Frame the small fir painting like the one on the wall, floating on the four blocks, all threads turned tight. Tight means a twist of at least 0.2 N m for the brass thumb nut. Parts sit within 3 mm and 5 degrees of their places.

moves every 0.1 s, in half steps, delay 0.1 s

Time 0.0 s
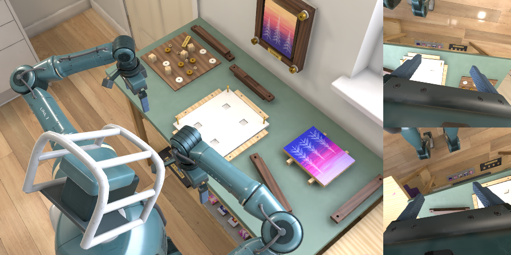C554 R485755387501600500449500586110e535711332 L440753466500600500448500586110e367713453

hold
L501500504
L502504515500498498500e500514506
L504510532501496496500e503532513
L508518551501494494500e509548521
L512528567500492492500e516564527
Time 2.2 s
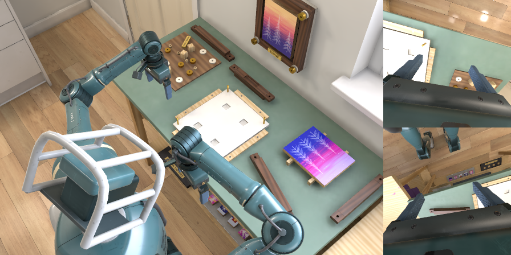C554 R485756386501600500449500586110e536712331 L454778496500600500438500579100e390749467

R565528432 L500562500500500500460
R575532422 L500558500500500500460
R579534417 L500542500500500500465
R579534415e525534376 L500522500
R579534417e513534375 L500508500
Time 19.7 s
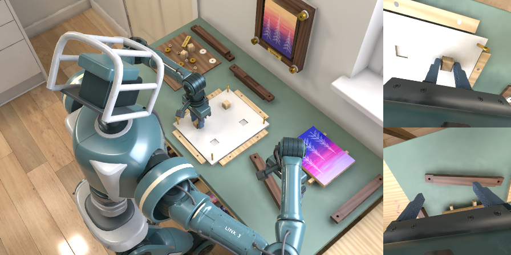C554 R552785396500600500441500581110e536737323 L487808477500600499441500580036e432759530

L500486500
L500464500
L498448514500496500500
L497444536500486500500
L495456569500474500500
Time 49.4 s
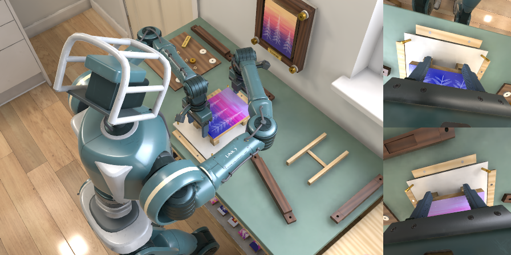C554 R530794494501600501559500419070e534741418 L487796462498600499442500581070e447746527

R486514497 L509512506
R484528496499498504500 L507526506503498497500
R483536496 L507532506
R484536496497498503500 L509532504501498496500
R484530496 L509528506
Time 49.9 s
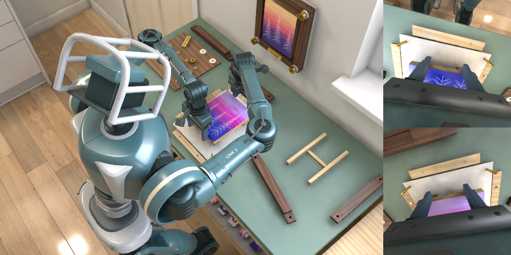C554 R529801494501600501560500420070e534745418 L487802462498600499441500581070e447750527

R486522497 L508520508
R486518497 L511516507
R486516497 L511512507
R486512497 L509506506
hold
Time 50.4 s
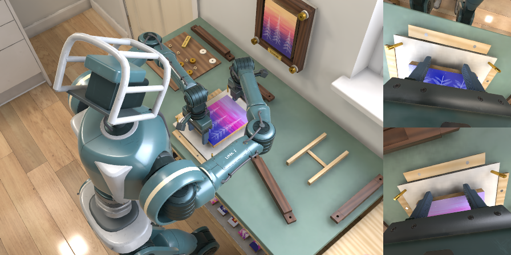C554 R529805494502600501560500420070e533746419 L487806462499600499441500581070e446752526

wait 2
R494502500499500504474 L501500502
R500496506 L495494497
R504478507 L493478496
R506458501500498502500 L494460499
R505450487500494500500 L494450509
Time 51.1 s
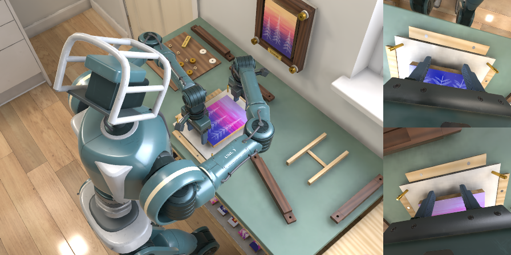C554 R529803495500600501560500420051e533746420 L486804461500600500441500581070e447751526

R508454467500486500500 L489450526
R515470434500472500500 L476462556
R522488405500458500500 L464476584
R524498389500452500500 L458482599e385478539
R524500380498448500500 L456482607e377474531
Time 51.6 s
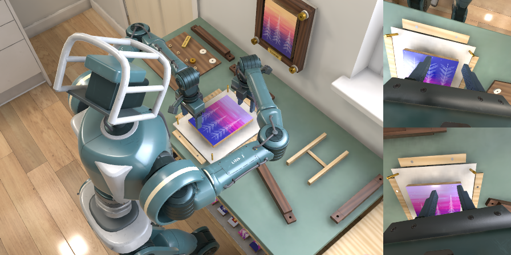C554 R533793479500600501578501438044e546741400 L480793476500600500441500581070e427744535

R525498378498446500500 L456482607
R525498378500446502500 L454482608
R525498378500446502500 L454482608
R527500379498448500500 L456482607500500500500
R526500381498448500500 L459482603
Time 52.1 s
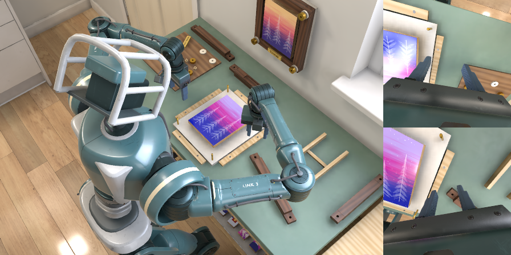C554 R540793446500600501599500483044e554742368 L468788506500600500441500581070e396740536

R527498379498446500500 L461484597
R525498385500450500500 L469488573
R522500398500456502500 L480494545
R517500424498466501500 L492496523
R510500451498476500500e483488454
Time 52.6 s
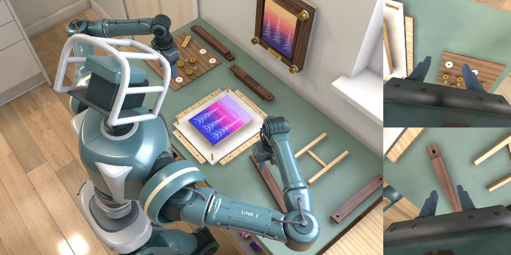C554 R546792418500600501597500525044e550741342 L460784526500600499441500581070e385739533

R506500477e491490479
R502500492 L500502500
hold
hold
R502520500
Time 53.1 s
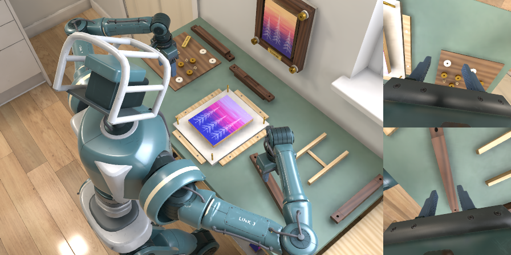C554 R548792411500600500593500536044e547740335 L460784527499600500441500581070e385738533

R504540501
R504552501
R504554501
R502546500
R500534500
